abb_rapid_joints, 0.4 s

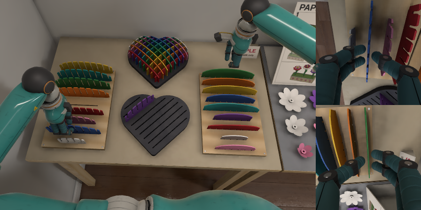R joints 132 35 -88 59 106 -89 46, 626 -26 124, 5 -1 -100, 99 9 5, 10, tips 0 -14 146, 12 13 147, -12 13 147. L joints -16 89 56 116 -82 103 27, 331 484 80, -6 -1 -100, 99 9 -6, 9, tips 0 14 145, 12 -12 147, -12 -13 147. Torso joints 357. Base. Camera 58 170 819, 46 5 -89, 12 -99 1
T_ROB_R: MoveAbsJ [132.1,35.3,-88.1,59.0,105.6,-89.0,46.4], vmax, fine, tool0;
T_ROB_R: g_MoveTo 10.0;
T_ROB_R: Set_thumb [0.0,-14.2,145.6];
T_ROB_R: Set_index [11.5,12.9,146.9];
T_ROB_R: Set_middle [-11.5,12.9,146.9];
T_ROB_L: MoveAbsJ [-16.2,88.7,55.8,115.5,-81.5,102.6,27.0], vmax, fine, tool0;
T_ROB_L: g_MoveTo 9.5;
T_ROB_L: Set_thumb [0.0,14.0,145.3];
T_ROB_L: Set_index [11.5,-12.4,146.6];
T_ROB_L: Set_middle [-11.5,-12.6,146.9];
Set_torso [356.7];
Set_base [0.0,0.0,0.0];

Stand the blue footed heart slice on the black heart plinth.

T_ROB_R: MoveAbsJ [132.2,35.4,-88.1,59.0,105.6,-89.0,46.5], vmax, fine, tool0;
T_ROB_R: g_MoveTo 10.1;
T_ROB_R: Set_index [11.5,12.6,146.1];
T_ROB_R: Set_middle [-11.5,12.6,146.1];
T_ROB_L: MoveAbsJ [-16.1,88.7,55.9,115.5,-81.5,102.6,27.1], vmax, fine, tool0;
T_ROB_L: g_MoveTo 1.4;
T_ROB_L: Set_thumb [0.0,9.5,145.3];
T_ROB_L: Set_index [11.5,-7.9,146.6];
T_ROB_L: Set_middle [-11.5,-7.1,146.9];
Set_base [0.0,-0.1,0.0];
